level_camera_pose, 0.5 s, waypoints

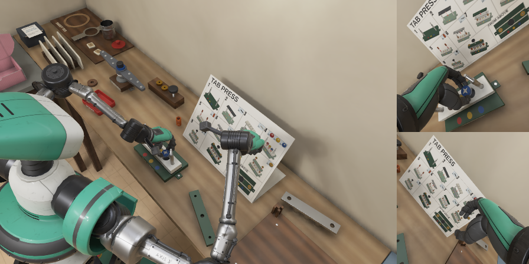R 140 806 584, 1 100 0, 53 0 85, 38, tips 15 20 124, 23 73 125, 6 73 125, -10 40 66, -21 39 59. L -122 977 723, 1 100 1, -75 1 -66, 22, tips 16 -27 124, 24 -64 126, 7 -64 125, -10 -43 56, -22 -42 51. Base. Camera 1064, 0 77 64, 100 0 0
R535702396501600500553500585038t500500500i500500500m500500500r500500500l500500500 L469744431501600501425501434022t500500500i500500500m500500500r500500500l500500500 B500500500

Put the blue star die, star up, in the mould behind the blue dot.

R535702396501600500553500585037 L469747430501600501425501434008t502485496i499507498m500506498r500501500l501501500
